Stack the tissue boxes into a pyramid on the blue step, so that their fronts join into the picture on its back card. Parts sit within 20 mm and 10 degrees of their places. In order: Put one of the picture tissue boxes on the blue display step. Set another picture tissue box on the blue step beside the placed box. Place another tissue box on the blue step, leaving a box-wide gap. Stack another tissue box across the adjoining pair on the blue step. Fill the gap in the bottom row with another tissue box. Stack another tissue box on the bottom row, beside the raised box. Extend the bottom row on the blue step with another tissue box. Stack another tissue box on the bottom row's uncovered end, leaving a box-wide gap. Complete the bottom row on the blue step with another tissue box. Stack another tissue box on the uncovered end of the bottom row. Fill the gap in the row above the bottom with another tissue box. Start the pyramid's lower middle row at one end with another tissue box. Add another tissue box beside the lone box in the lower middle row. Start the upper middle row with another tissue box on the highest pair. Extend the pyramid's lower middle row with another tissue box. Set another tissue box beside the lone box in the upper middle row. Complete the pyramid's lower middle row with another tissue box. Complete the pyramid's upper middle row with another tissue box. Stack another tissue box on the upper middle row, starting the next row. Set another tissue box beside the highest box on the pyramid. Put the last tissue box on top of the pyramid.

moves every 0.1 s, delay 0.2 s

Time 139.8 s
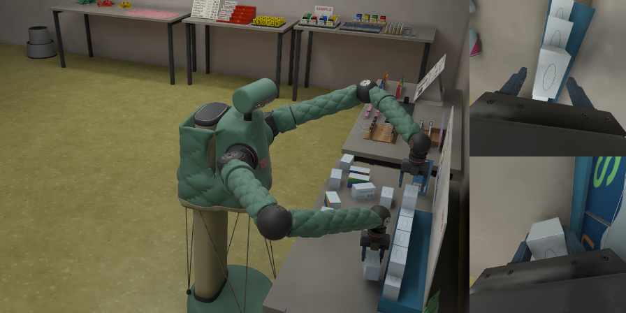C527 R647811642500600500597500475055e538725584 L698764705500600500592500461079e668696829

R507447543499504500500e526476514 L490502553
R506449543500503500500e526477515 L489513559500501500500
R507449543501503500500e528476517 L488518562
R509452544500504501500e530475519 L487517563
R514459544500504501500e536477523 L487517562
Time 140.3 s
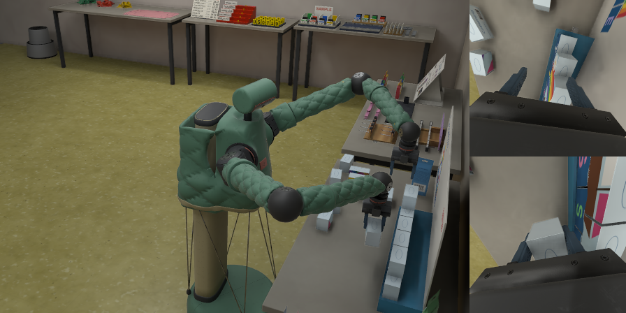C527 R651782665500600500595500468055e548711591 L693768735500600500592499460079e665696856

R520465544500504500500e540479526 L488518563500501500500
R527474540500504500500e543483528 L488517562
R532484533500503500500e543490528 L488518562
R537493521500502500500e541497526 L488517561501501501500
R540499511e538503523 L487517562
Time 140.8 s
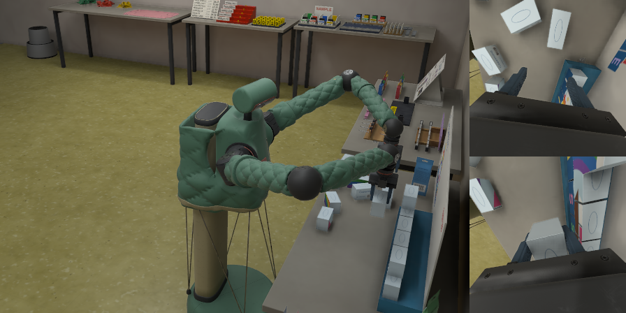C527 R663769684500600500593500462055e566699604 L688777765501600499591499459079e657704887

R540503499e532507518 L487517561
R538504490500501499500e527509515 L487517561500501500500
R531503487e522511511 L487517559
R525504487e519510510 L486517560
R518502490 L487517562501501500500
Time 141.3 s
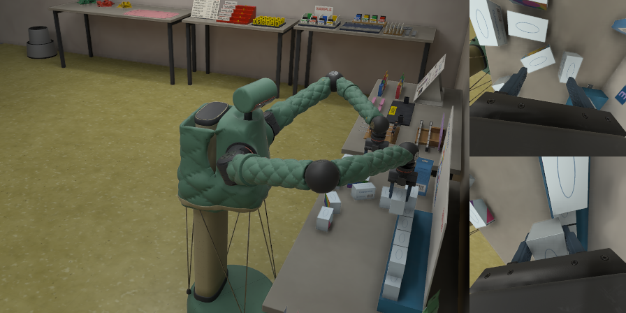C527 R684770684499600500592500461055e580701612 L682787797500600499590500457079e641716917

R512501494 L488517561
R506500496 L487517561
R501499498 L487517561
L488517561501501500500
L487517560
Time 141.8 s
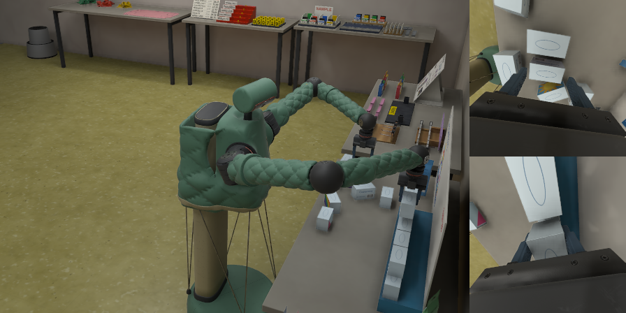C527 R690771681500600500592500461055e583702613 L676797830500600499590500457079e616736942

L487517559500501500500
L489516555500501500500
L490514548
L492510538e471521508
L494506525
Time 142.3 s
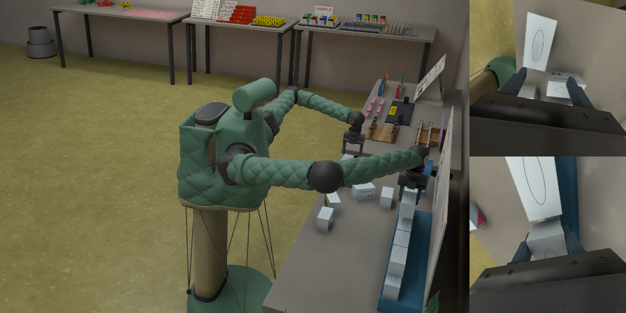C527 R690771681500600500592500461055e583702613 L671807862500600499589500455079e587753956

L496503516
L498501507
hold
hold
hold
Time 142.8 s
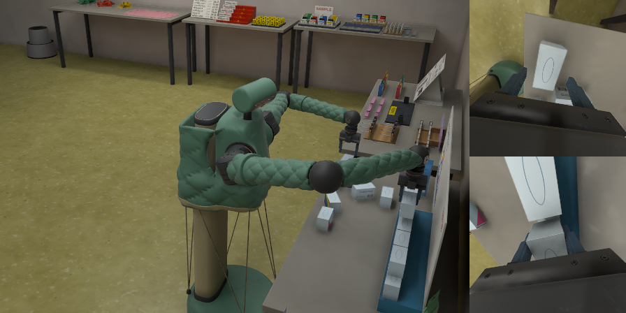C527 R690771681500600500592500461055e583702613 L670808869500600500589500455079e580759958

hold
hold
R498499498 L498498498
R498499497
hold
R498498499 L499498499
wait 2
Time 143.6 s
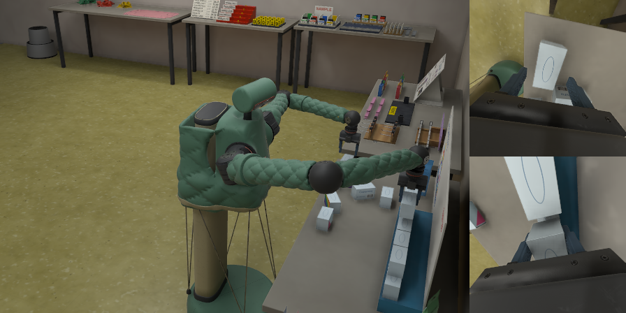C527 R690771680500600500592500461055e582703613 L670808868500600500589500455079e580759958

R501501502 L499503500
R504504506 L499510499500501500500
R504508507 L499519499
R502511504 L499526500
R500512501 L499527500
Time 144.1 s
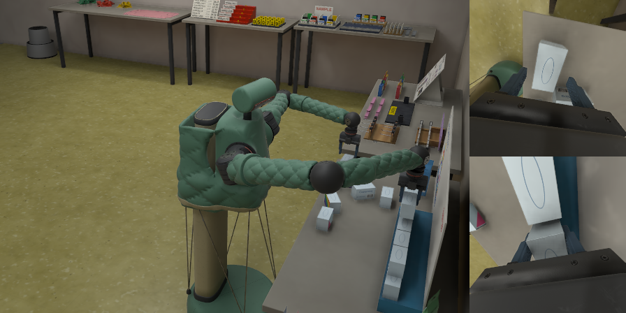C527 R691773683500600500592500461055e585703615 L670813868500600500589500454079e580758958

R499511499 L498525499
R498508499 L498519499
R498505499 L499512500
L499505500
L499501500
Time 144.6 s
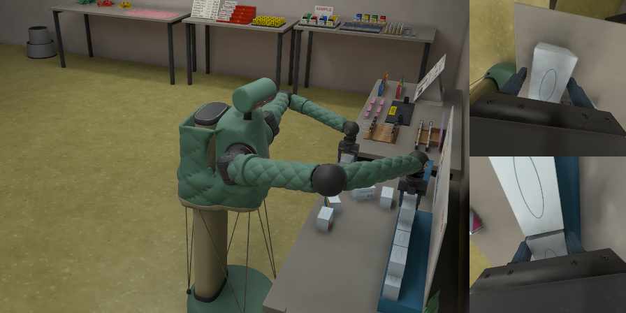C527 R692779683500600500592500461055e586706614 L670826868500600500589500454079e581758958

hold
hold
R499499499501500500524 L499498499501500499474
hold
L499498499500500500500
hold
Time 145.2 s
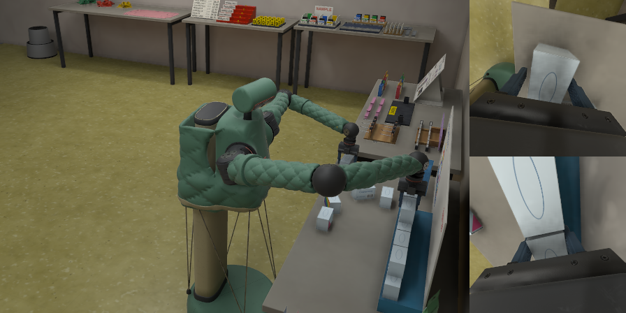C527 R692779683500600500592500461072e586707614 L670826868500600500589500454079e581757958

hold
hold
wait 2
R498493499 L498494500
R498485500 L498489500
R498475500e503489507 L499482500
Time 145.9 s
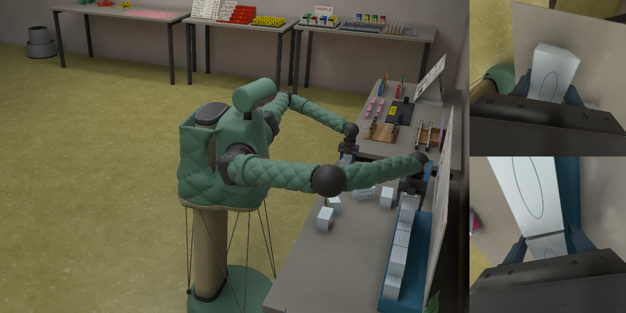C527 R692779683500600501592500461079e586706614 L670826868500600500589500454055e581757958

R496467501 L499475499
R489463505 L499468499
R480463509 L499462498
R471469514 L500460492
R461478520e489486499 L500461485
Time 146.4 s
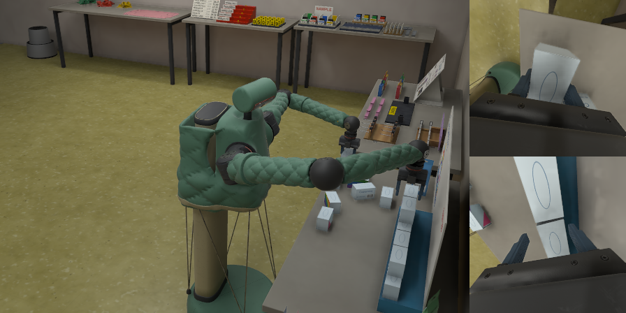C527 R688763685500600501592500460079e582699614 L670813868500600500589500454055e580757958

R454494524e489490497 L502466474
R450506526e490496495 L504470465
R449518526e493502494 L506474454500499500500
R450525526e496505495 L507477445
R453532524e500508496 L507479441
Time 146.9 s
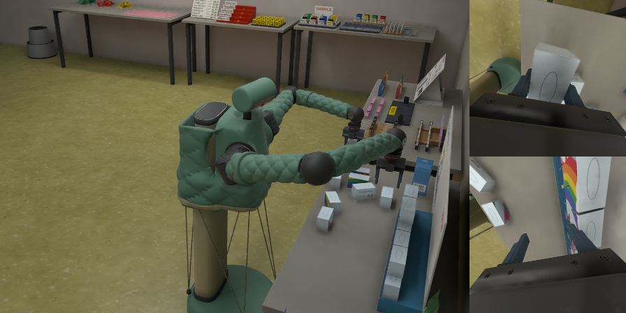C527 R662763700500600500592500461079e573694611 L672795850500600500589500455055e595748953

R454538524e504510498 L507480440500499500500
R454541524e508511500 L507480439
R456541524500499500500e511512501 L507480439
R455542524e514513504 L507479438
R455542523e516514505 L507479439500499500500e549467452
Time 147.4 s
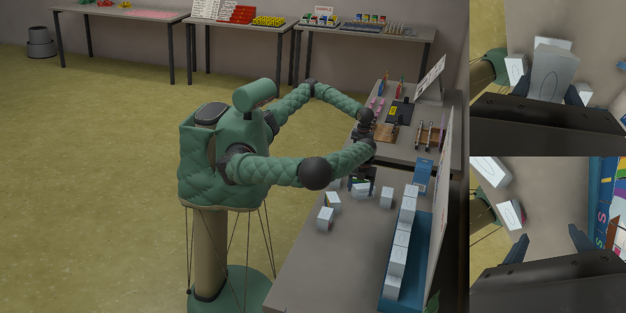C527 R641781711500600500592500461079e573697609 L676786821500600500590500456055e623730936

R457540523e518515506 L507479439e545468450
R459538521e520515508 L506480439e542471448
R464533518e520515508 L506480439e539474446
R472525515e518513508 L507480439499499500500e536476444
R480517510e514511506 L507480439e533478443
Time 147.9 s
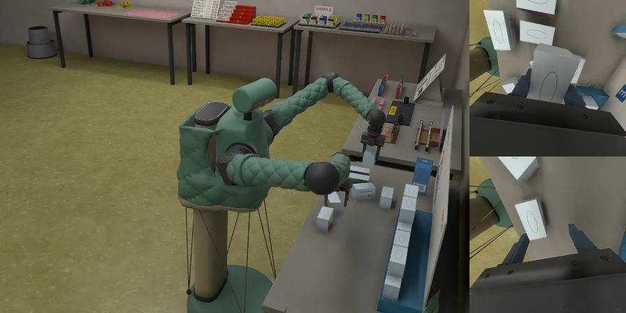C527 R620802723500600500592500461079e581703612 L680776789500600501590501457055e645713910

R487510506e509508504 L507480440500499499500e530480442
R493504503 L506479440500499499500e527481440
L506479439e525485438
L507479439e522486438
L507480440499499500500e519488438
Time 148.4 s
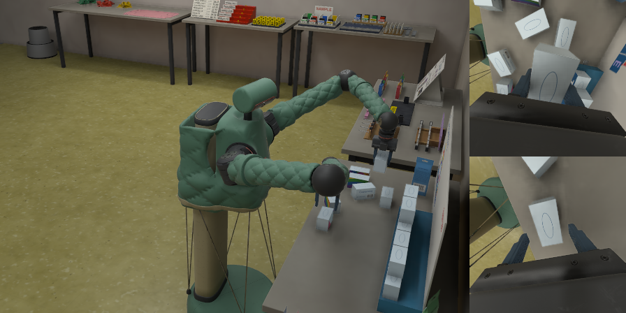C527 R614808726500600500592500461079e585705614 L684765754500600501591500458055e659702880

L507480439
L507480439500499499500
L507480439500499499500
L507481441
L507486444
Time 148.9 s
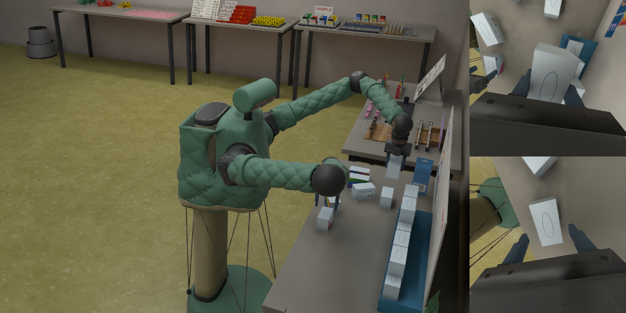C527 R614808726500600500592500461079e585705614 L688756724500600501592500460055e666694849

L506490447
L505495452499499500500e502502446
R499499501 L505498457e501505450
L504502466
L503504476
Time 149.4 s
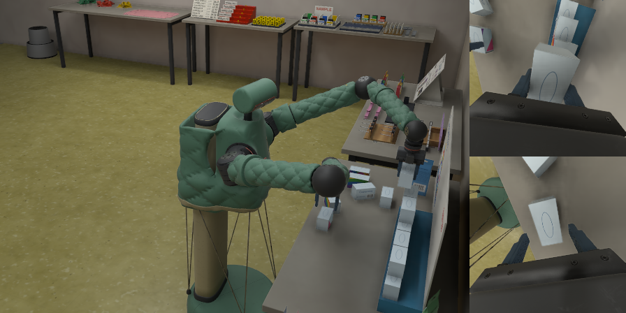C527 R614808726500600500592500461079e585705614 L692752697499600501592501461055e666693821

L502504485
L501502492
L500500497
hold
L499498501
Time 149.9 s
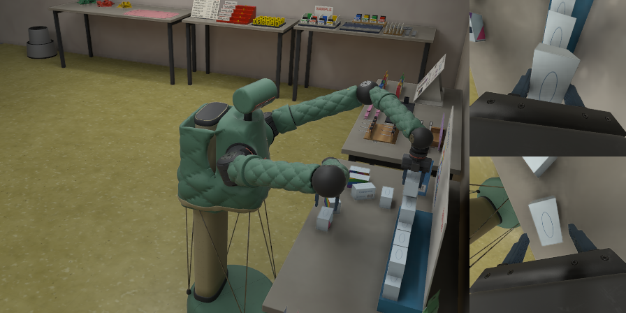C527 R614808726500600500592500461079e585705614 L693755688500600500592500461055e666695812

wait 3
R500499502
R500500503 L500499504
R500499503
hold
hold
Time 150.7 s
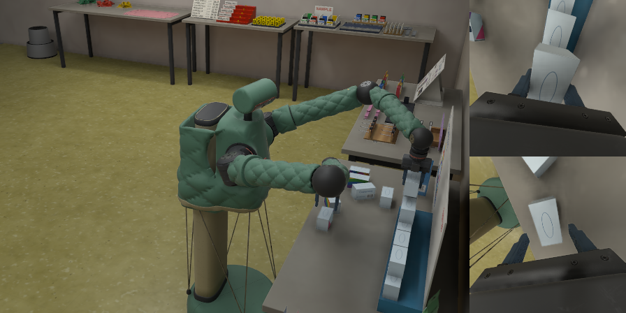C527 R614808726500600500592500461079e586705614 L693755688500600500592500461055e667695813

hold
R500506502 L500501501
R500514502 L501504500
R500521502 L501508500
R500526501500501500500e511517503 L501511501
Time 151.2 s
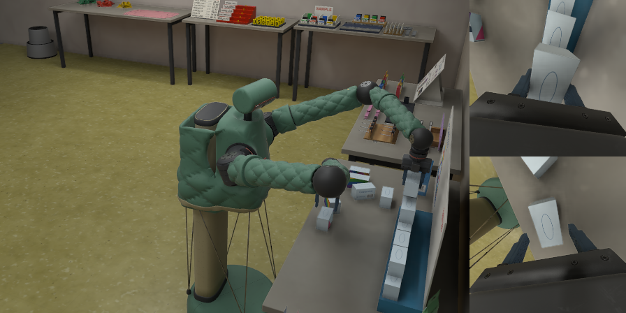C527 R615811727500600500592500461079e587707615 L693756688500600500592500461055e667695812

R499528502e512519503 L500512501500500499500
R499526502 L499510502
R499519501 L498507501
R499511501 L499504501
R499505501
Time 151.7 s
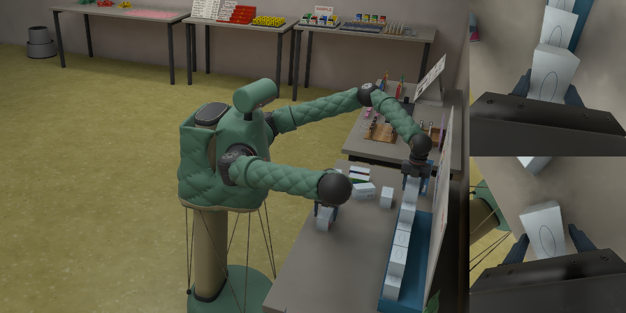C527 R615825727500600500592500461079e592715616 L694762688501600500592500461055e668697812

L499499502
hold
hold
R500498501499500500474 L499499502500500500525
hold
R499499502500500500500
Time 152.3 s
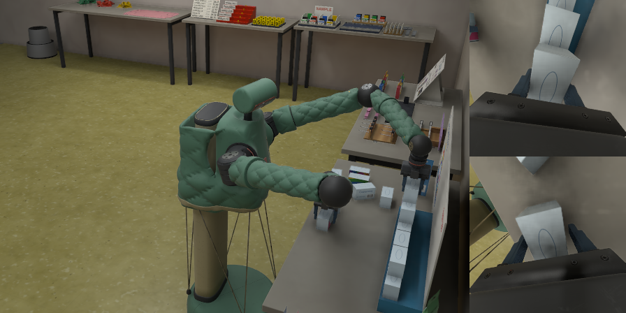C527 R615826727500600500592500461079e593717616 L694763688501600500592500461055e668698812

hold
L499498501
hold
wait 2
R499495501 L499493501500500500492
R500490500500501500500 L499485502
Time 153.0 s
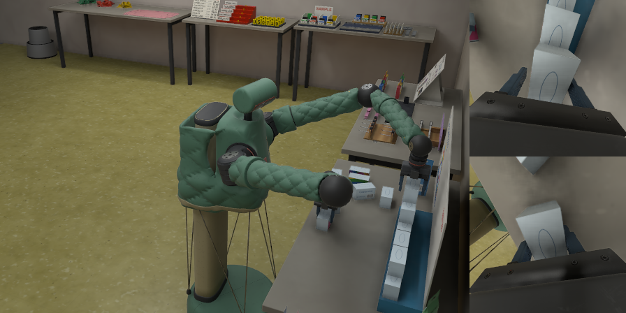C527 R615826727500600500592500461054e593716616 L694763688501600500592500461080e668698812

R502483497500504500500 L499475502
R504476492500510500500e484489489 L498467505500501500500
R507468483500518500500e474484484 L497461512500503500500
R511463476500525500500e467483480 L496462521500506500500
R515459468500534500500e460485476 L494470534500510500500
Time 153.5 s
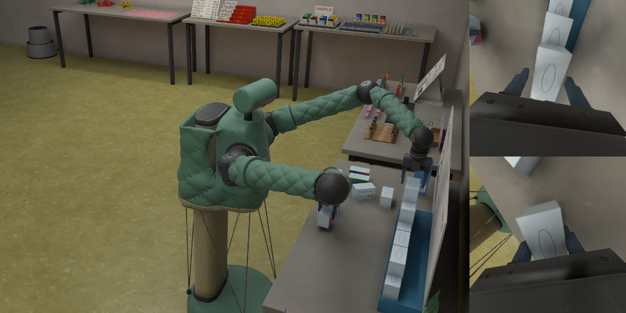C527 R617817722500600500585500447054e586710612 L693750690501600501591500459072e666692814

R519458462500540500500e458487477 L493479544500513500500
R520459458499543500500e458488478 L492493553500516500500
R521459456499546500500e460488482 L491504558500518501500
R521459456500547500500e462489485 L491515560500519501500
R522458455500547500500e466489489 L490521560500520500500
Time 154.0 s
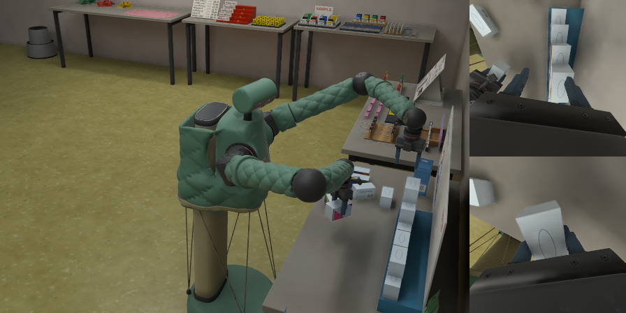C527 R626795702500600500528500404054e562701600 L690742713501600500578499438072e665691838

R521459456499545501500e472490492 L490527556500519500500
R521458455499546501500e476489495 L491533555500519501500
R522458455499546500500e480489497 L491536554501520501500
R523460457499546500500e485488500 L491535554501520500500
R526465459499546500500e494487504 L490535553500519500500
